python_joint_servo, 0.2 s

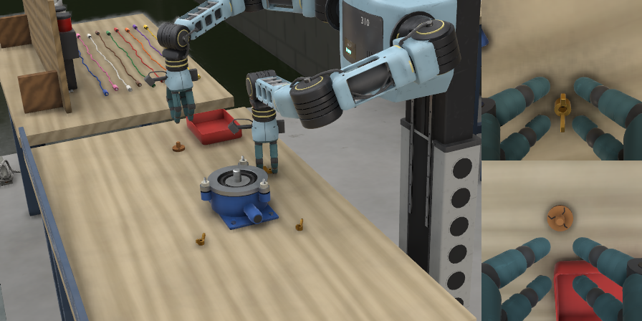R joints 90 67 -100 97 -91 80 -58, 478 -354 100, 0 0 -100, -3 -100 0, 17, tips 19 -17 131, 19 17 131, -19 17 131, -19 -17 131. L joints 74 -2 -100 90 -106 81 -17, 335 -102 19, -1 0 -100, -36 -93 1, 18, tips 19 17 131, 19 -17 131, -19 -17 131, -19 17 131. Torso joints 730. Base. Camera 1001 1622 907, -30 -86 -42, -93 35 -6
right.servo_j([1.569, 1.176, -1.738, 1.699, -1.596, 1.402, -1.018])
right.gripper.move(0.017)
right.move_thumb(0.019, -0.017, 0.131)
right.move_index(0.019, 0.017, 0.131)
right.move_middle(-0.019, 0.017, 0.131)
right.move_ring(-0.019, -0.017, 0.131)
left.servo_j([1.286, -0.027, -1.745, 1.578, -1.858, 1.408, -0.290])
left.gripper.move(0.018)
left.move_thumb(0.019, 0.017, 0.131)
left.move_index(0.019, -0.017, 0.131)
left.move_middle(-0.019, -0.017, 0.131)
left.move_ring(-0.019, 0.017, 0.131)
torso.move(0.730)
base.move(0.000, 0.000, 0.000)

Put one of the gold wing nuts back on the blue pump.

right.gripper.move(0.018)
right.move_index(0.019, 0.016, 0.131)
right.move_ring(-0.019, -0.018, 0.131)
left.gripper.move(0.008)
left.move_thumb(0.019, 0.013, 0.131)
left.move_index(0.019, -0.012, 0.131)
left.move_middle(-0.019, -0.014, 0.131)
left.move_ring(-0.019, 0.013, 0.131)
